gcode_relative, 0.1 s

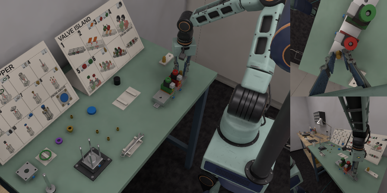R 363 -276 58, 0 0 -100, 84 54 0, 26. Base. Camera 8 765 1115, 31 -59 -75, -89 -46 0

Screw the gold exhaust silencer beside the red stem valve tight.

G91 G1 X-0.3 Y0.2 Z-0.2 A0.0 B0.0 C1.0 S12.4
